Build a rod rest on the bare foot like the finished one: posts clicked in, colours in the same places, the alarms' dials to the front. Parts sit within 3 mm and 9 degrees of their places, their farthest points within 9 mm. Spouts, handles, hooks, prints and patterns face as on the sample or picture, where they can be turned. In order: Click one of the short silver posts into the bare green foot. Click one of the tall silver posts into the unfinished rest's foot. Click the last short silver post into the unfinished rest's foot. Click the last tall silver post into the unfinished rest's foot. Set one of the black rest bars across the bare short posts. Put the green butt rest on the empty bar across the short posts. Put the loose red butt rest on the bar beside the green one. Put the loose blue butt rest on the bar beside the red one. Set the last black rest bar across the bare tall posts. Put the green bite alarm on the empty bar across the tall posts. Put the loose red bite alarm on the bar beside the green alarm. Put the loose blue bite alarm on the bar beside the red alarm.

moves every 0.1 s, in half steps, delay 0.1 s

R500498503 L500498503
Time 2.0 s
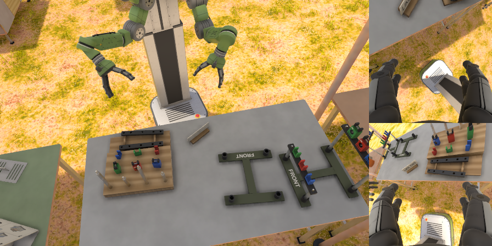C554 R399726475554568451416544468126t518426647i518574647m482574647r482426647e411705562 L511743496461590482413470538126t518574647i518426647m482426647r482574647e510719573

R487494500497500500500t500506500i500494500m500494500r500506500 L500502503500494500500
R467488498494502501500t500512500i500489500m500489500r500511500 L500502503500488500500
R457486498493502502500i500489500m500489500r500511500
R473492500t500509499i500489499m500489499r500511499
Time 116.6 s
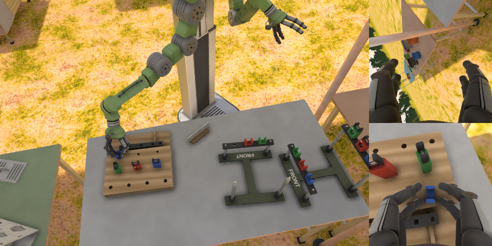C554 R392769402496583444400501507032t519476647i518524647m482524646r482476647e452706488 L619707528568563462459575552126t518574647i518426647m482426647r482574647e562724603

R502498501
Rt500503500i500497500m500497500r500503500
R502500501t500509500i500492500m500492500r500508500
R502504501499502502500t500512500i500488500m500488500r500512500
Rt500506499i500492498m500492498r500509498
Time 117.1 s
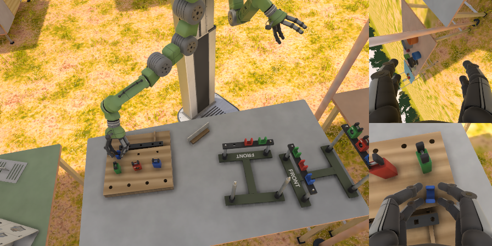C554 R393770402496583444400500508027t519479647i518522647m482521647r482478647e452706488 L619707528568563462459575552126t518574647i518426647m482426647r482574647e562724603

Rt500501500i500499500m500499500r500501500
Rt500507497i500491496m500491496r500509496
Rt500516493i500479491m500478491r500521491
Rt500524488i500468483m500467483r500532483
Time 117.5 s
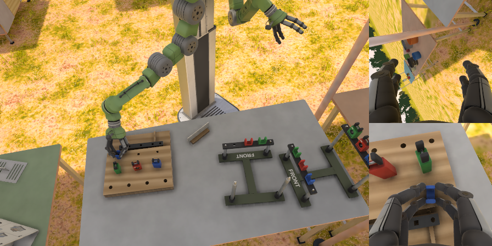C554 R393770402495583444400500508015t519485646i518516646m482516646r482484646e452706489 L619707528568563462459575552126t518574647i518426647m482426647r482574647e562724603

Rt500524488i500467482m500467482r500533482
hold
Ri500468483
hold
hold
R500496503
R499494504
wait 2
R500468503
R502440504
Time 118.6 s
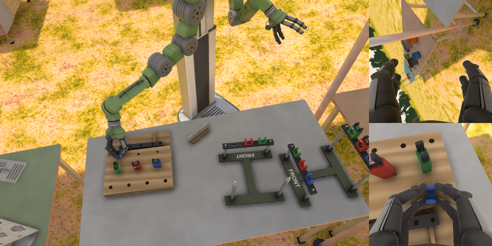C554 R393770402495583444400500508013t519486646i518515646m482515646r482486646e452706489 L619707528568563462459575552126t518574647i518426647m482426647r482574647e562724603

R516428505500494500500
R538434503501488498500
R566442499500482500500
R591450498500474500500
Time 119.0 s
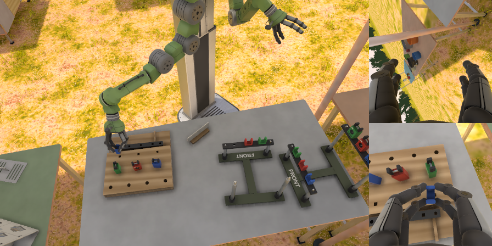C554 R397756403498583444400500503013t519486646i518515646m482515646r482486646e454703490 L619707528568563462459575551126t518574647i518426647m482426647r482574647e562724603

R606458499501468498500
R611462498501466498500
R611466498501462498500
R608468499500460500500
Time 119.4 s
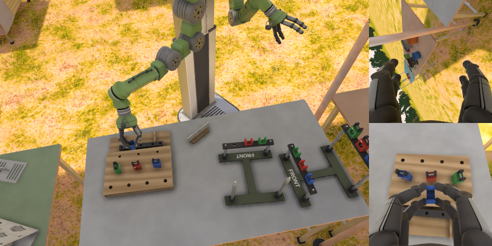C554 R419747402510583445402499481013t519486646i518515646m482515646r482486646e463702494 L619707528568563462459575552126t518574647i518426647m482426647r482574647e562724603

R607470497500458500500
R602476497501458498500
R601476495500458497500e517498490
R600478497500458497500e516506489 Le500500497
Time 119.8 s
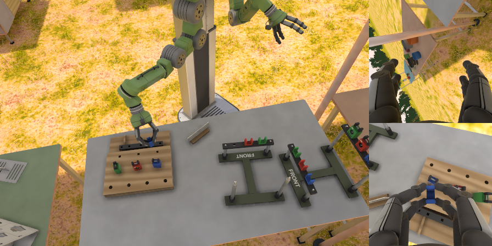C554 R441741401525583450411499454013t519486646i518515646m482515646r482486646e469700495 L619707528568563462459575552126t518574647i518426647m482426647r482574647e562723603

R597478497501458498500e515498486
R598478496501458498500e516488482
R598480496501458498500e517488480
R597484497501460498500e517502478 Le500498500
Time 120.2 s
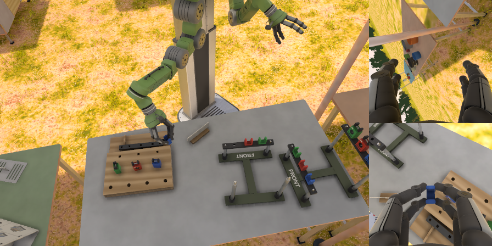C554 R462737400539583460429499430013t519486646i518515646m482515646r482486646e473700492 L619707528568563462459575552126t518574647i518426647m482426647r482574647e562723603

R598484496501460498500e518500476
R599484494498460499500e519490474
R601486495500460500500e523486472
R605490496501460498500
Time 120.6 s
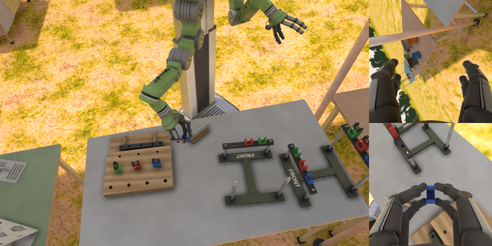C554 R483734399549583473452499412013t519486646i518515646m482515646r482486646e477699488 L619707528568563462459575552126t518574647i518426647m482426647r482574647e562723603

R608490496501460498500
R611492495500460500500
R614496495498462499500
R615500493498466499500
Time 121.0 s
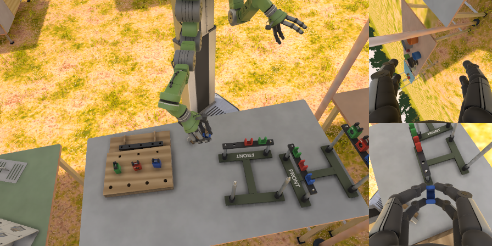C554 R506733398554583488479500402013t519486646i518515646m482515646r482486646e483696481 L619707528568563462459575552126t518574647i518426647m482426647r482574647e562723604

R612506494500470500500
R605512496500474500500
R584518498498482499500
R557520500498488499500
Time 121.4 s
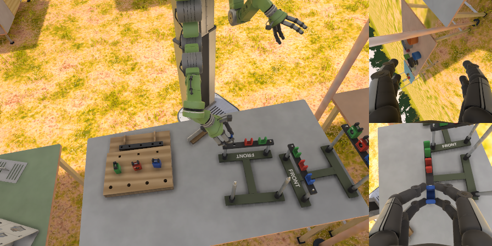C554 R529735396555583500501500400013t519486646i518515646m482515646r482486646e492694473 L619707528568563462459575552126t518574647i518426647m482426647r482574647e562723604

R527512500
R508502503
hold
hold
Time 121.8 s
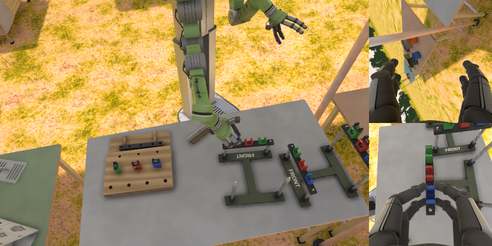C554 R534738396555583502504500400013t519486646i518515646m482515646r482486646e495695471 L619707528568563462459575552126t518574647i518426647m482426647r482574647e562723604

hold
hold
R499500502
R499500502
hold
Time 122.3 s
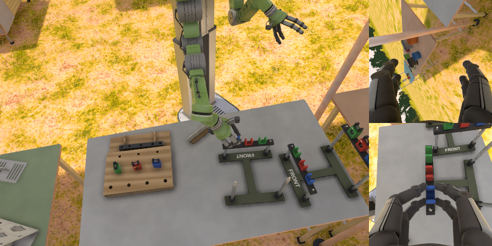C554 R534738396556583502504500400013t519486646i518515646m482515646r482486646e495695471 L619707528568563462459575552126t518574647i518426647m482426647r482574647e562723604

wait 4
R500498503
hold
R500500503500498500500
R501504506501498498500
R501506506501498498500
R501508506
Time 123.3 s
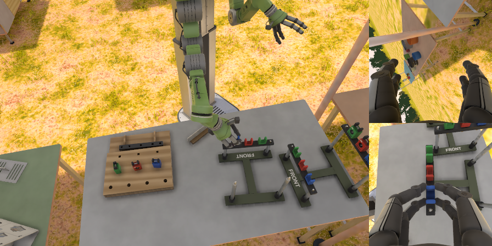C554 R534739396556583503505500400013t519486646i518515646m482515646r482486646e495695471 L619707528568563462459575552126t518574647i518426647m482426647r482574647e562723604

R499510504
R500516503
R500514503
R500506503
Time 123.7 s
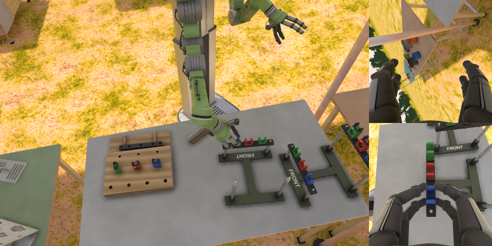C554 R534742397556583503505500400013t519486646i518515646m482515646r482486646e495696471 L619707528568563462459575552126t518574647i518426647m482426647r482574647e562723604

hold
R500500503
hold
R500506503
R500522503
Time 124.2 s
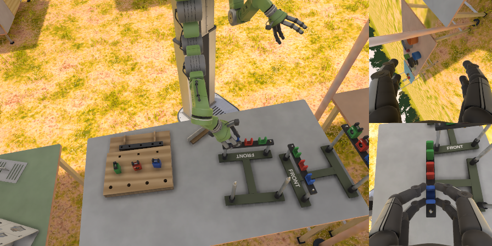C554 R534742396556583503505500400013t519486646i518515646m482515646r482486646e495697471 L619707528568563462459575552126t518574647i518426647m482426647r482574647e562723604

R500534503
R500540503502500501500
R500532503502500504500
R500532503
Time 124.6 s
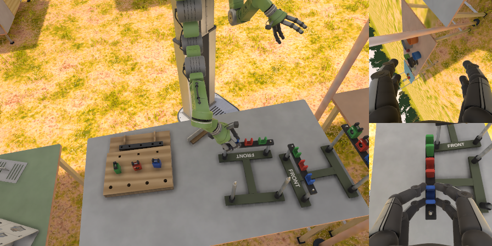C554 R534747396556583503505500400012t519486646i518515646m482514645r482485646e495699471 L619707529568563462459575551126t518574647i518426647m482426647r482574647e562723604

hold
hold
R500532503506500502500
hold
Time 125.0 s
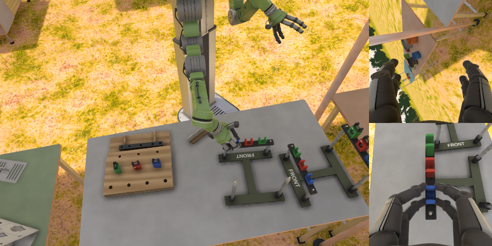C554 R534747396556583503505500400012t519486646i518515646m482514645r482485646e495699471 L619707529568563462459575551126t518574647i518426647m482426647r482574647e562723604

hold
R500518503502500501500t500513494i500481492m500481492r500519492
R500506503500500500500t500501500i500498500m500498500r500502500
R500502503t500499500i500501500m500501500r500499500
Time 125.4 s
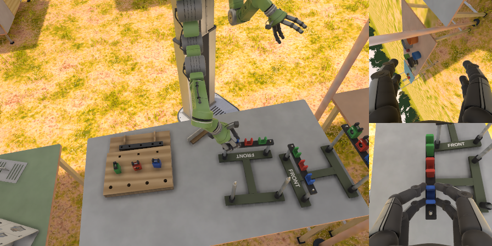C554 R534747397556583503505500400013t519486646i518515646m482515646r482485646e495699471 L619707529568563462459575551126t518574647i518426647m482426647r482574647e562723604

R500500503t500499500i500501500m500501500r500499500
R500498503t500499500i500501500m500501500r500499500
R500494503t500498500i500502500m500502500r500498500
R499494504498500499500t500493500i500507500m500507500r500493500
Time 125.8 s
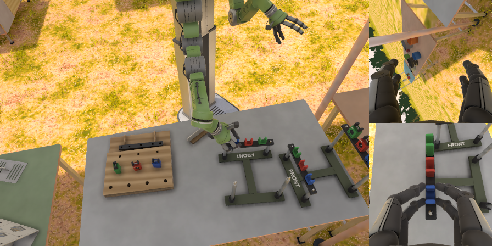C554 R534747396556583503505500400018t519483646i518517646m482517646r482483646e495699471 L619707528568563462459575552126t518574647i518426647m482426647r482574647e562723603

Rt500492500m500507500r500493500
Rt499494500
hold
R502492501
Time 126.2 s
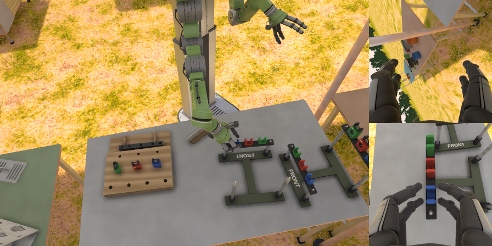C554 R534746397556583503505500400032t519476646i518523646m482523646r482476646e495699472 L619707528568563462459575552126t518574647i518426647m482426647r482574647e562723604

R502470501
R500448503
R495442506
R484452511502500501500
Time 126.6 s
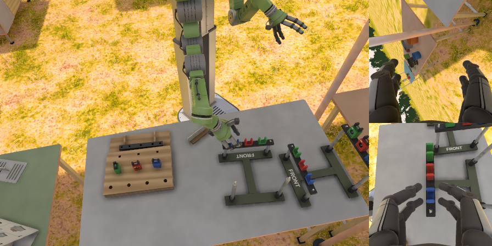C554 R534739396556583503505500400032t518476646i518524646m482524646r482476646e495696472 L619707528568563462459575552126t518574647i518426647m482426647r482574647e562723604

R459470522502498504500
R433488533500498507500
R417514541499498512500
R412540544500498513500
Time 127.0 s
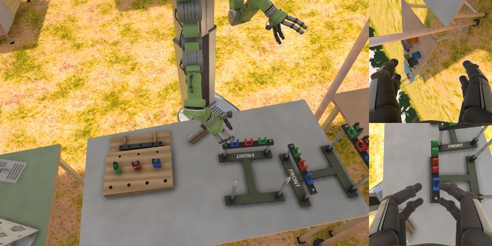C554 R524735401553585503506500400032t518476646i518524646m482524646r482476646e492693475 L619707528568563462459575552126t518574647i518426647m482426647r482574647e562723604

R416558542500498513500e478538536 Le500498500
R423564540500500513500
R440552533500500510500
R456536525
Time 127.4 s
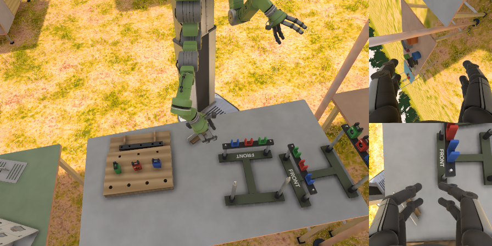C554 R507747409545589503506500400032t518476646i518524646m482524646r482476646e488700483 L619707528568563462459575552126t518574647i518426647m482426647r482574647e562723604

R476518515
R492506507500500503500
hold
hold
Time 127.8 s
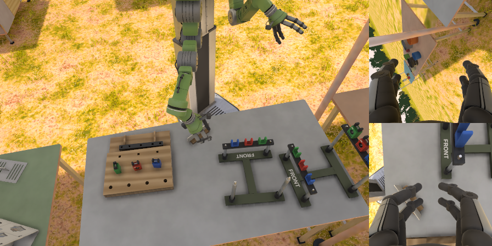C554 R503750412544590503506500400032t518476646i518524646m482524646r482476646e486702486 L619707528568563462459575552126t518574647i518426647m482426647r482574647e562723604

hold
R500490503e500492503 L500490503e502496497
R500474503e500480503 L500476503e503484492
R500462503e500470500 L500464503e503474490
R499462502e500468500 L499464504e502470494
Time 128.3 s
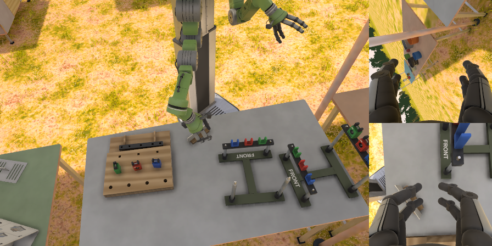C554 R503748412543590503506500400032t518476646i518524646m482524646r482476646e486700486 L619705528568563462459575552126t518574647i518426647m482426647r482574647e562721603

R499466502e500470500 L499468504e501470498
R499470504e500472500 L500472503e499470502
R500470503e499470502 L500472503e500470500
R500468503e500470500 L499470504e500470500
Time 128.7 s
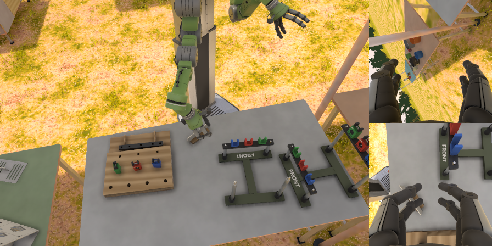C554 R503741412543590503506500400032t518476646i518524646m482524646r482476646e486694486 L619698528568563462459575552126t518574647i518426647m482426647r482574647e562715602

R500468503e500470500 L498470503e500470500
R500470503e500472500 L499470502e500470500
R500470503e500470500 L500470503e500470500
R500468503e500470500 L500470503e500470500
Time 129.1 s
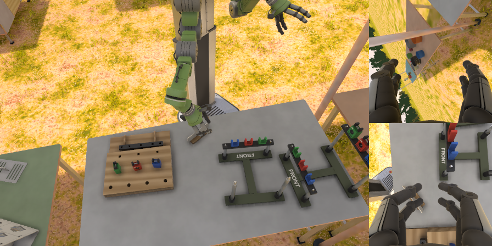C554 R503735412543590503506500400032t518476646i518524646m482524646r482476646e486687486 L619692528568563462459575552126t518574647i518426647m482426647r482574647e563709602

R500468503e500470500 L500470503e500470500
R500470503e500472500 L500470503e499470502
R499470502e499470502 L499470504e500470503
R498474503e500472503 L499476504e499472504
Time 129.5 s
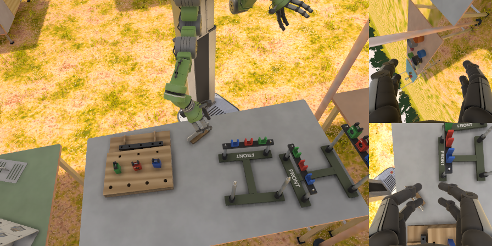C554 R503728412543590503506500400032t518476646i518524646m482524646r482476646e486681486 L619685528568563462459575552126t518574647i518426647m482426647r482574647e562702602

Re500482503 Le498480509
R500496503
L500498503
hold
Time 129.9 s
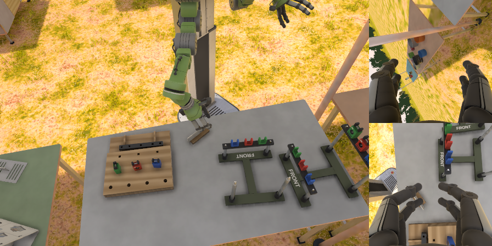C554 R503725412544590503506500400032t518476646i518524646m482524646r482476646e486677486 L619683528568563462459575552126t518574647i518426647m482426647r482574647e562698604

hold
hold
B505497498
B516492496
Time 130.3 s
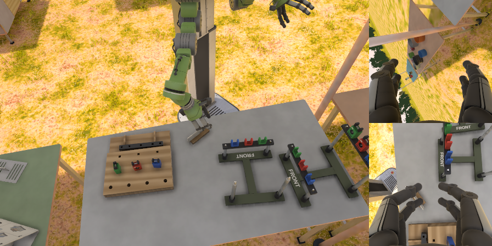C554 R503725412543590503506500400032t518476646i518524646m482524646r482476646e486677486 L619682528568563462459575552126t518574647i518426647m482426647r482574647e562698603

B528487492
B538482489
B545477487
B552473486
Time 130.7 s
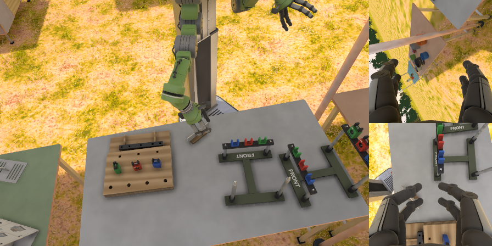C554 R502724403544590501504500400032t518476646i518524646m482524646r482476646e487677475 L621682517567563460460576552126t518574647i518426647m482426647r482574647e566698591

B555472484
B555472484
B553473485
B549475486
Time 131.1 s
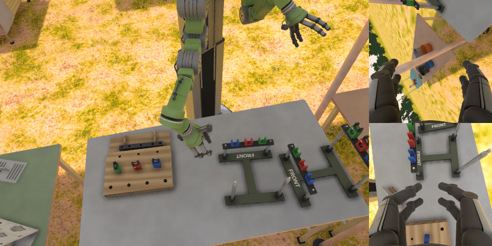C554 R501726377544590500500501400032t518476646i518524646m482524646r482476646e489677452 L625682485565563458462575554126t518574647i518426647m482426647r482574647e573698565

B541479488
B533483490
B523489493
B511495497
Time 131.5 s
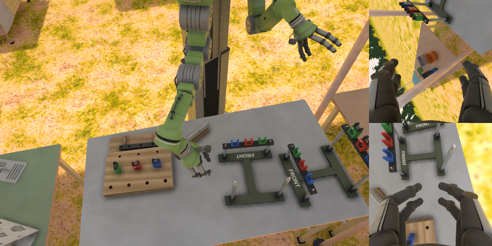C554 R499726357544590499496501400032t518476646i518524646m482524646r482476646e490677434 L626682461563563456464575556126t518574647i518426647m482426647r482574647e577698543

hold
hold
hold
hold
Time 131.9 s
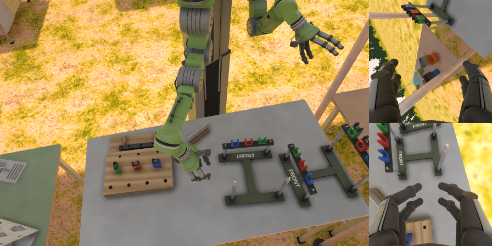C554 R498725356544590498496500400032t518476646i518524646m482524646r482476646e490677431 L626682459563563455465575556126t518574647i518426647m482426647r482574647e578698540

hold
hold
hold
hold
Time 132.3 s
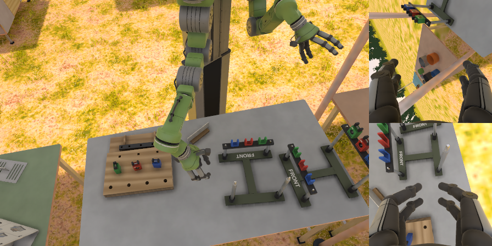C554 R498725355544590499496501400032t518476646i518524646m482524646r482476646e490677431 L626682459563563455465575556126t518574647i518426647m482426647r482574647e578698540

hold
hold
R484510521500500503500
R462528537499498504500
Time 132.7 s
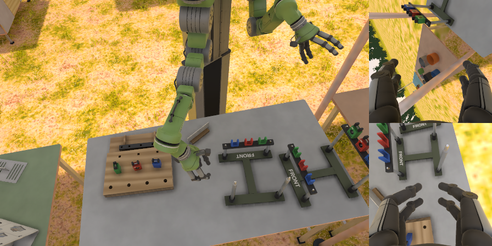C554 R498725355544590498496500400032t518476646i518524646m482524646r482476646e490677431 L626682459563563455465575556126t518574647i518426647m482426647r482574647e578698540

R442540554500498507500
R428542563500498510500
R420540570500498513500
R419538572501496516500
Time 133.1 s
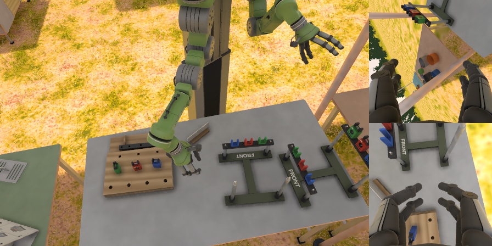C554 R487733365539592499497500400032t518476646i518524646m482524646r482476646e488681439 L627682458563563455465575556126t518574647i518426647m482426647r482574647e578698539

R418538573501496516500
R417536571500496517500e498532539 Le500498500
R417536568501496518500
R417536568501496518500
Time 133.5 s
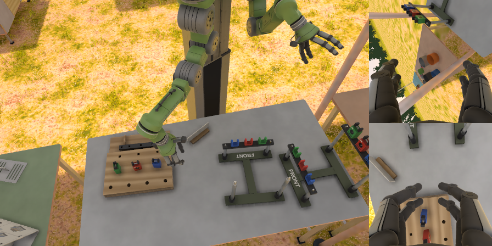C554 R472740378531595499499500400032t518476646i518524646m482524646r482476646e488687448 L626682459563563455465575556126t518574647i518426647m482426647r482574647e578698540

R414536568501496518500
R414538568501496518500
R415540567500494517500
R415540567500494517500
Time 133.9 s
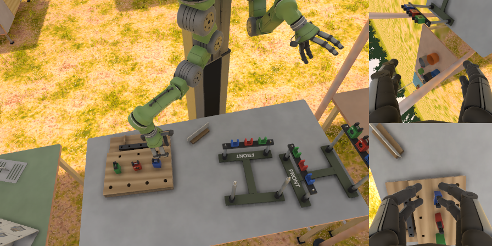C554 R451749394517598500502500400032t518476646i518524646m482524646r482476646e488693454 L626682459563563455465575556126t518574647i518426647m482426647r482574647e578698540

R415542564500496517500
R414544561499498514500
R414546561499498514500
R420546557500498513500
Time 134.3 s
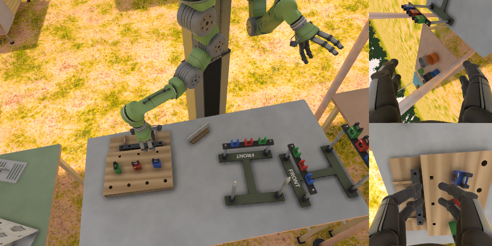C554 R433758408507600500505499400032t518476646i518524646m482524646r482476646e487699458 L626682459563563455465575556126t518574647i518426647m482426647r482574647e578698540

R438542543500500510500
R458534526500500507500
R478520513
R491506506
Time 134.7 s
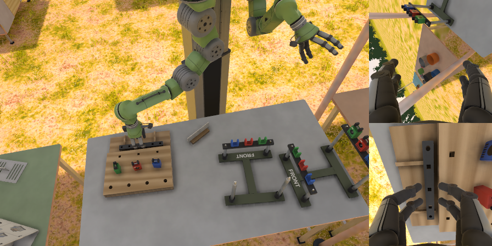C554 R419767417501600500506500400032t518476646i518524646m482524646r482476646e484703459 L626682459563563455465575556126t518574647i518426647m482426647r482574647e578698540

R497500500
hold
hold
R502498501
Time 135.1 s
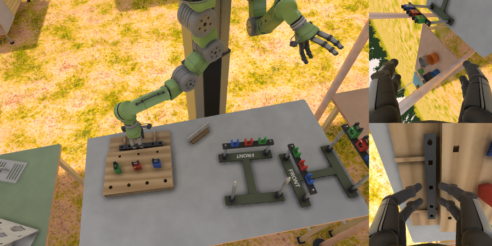C554 R418768418500600500506500400032t518476646i518524646m482524646r482476646e483703459 L626682459563563455465575556126t518574647i518426647m482426647r482574647e578698540

R502502501e502488501 Le498490509
R500522500e500492500
R501538498
R503532500
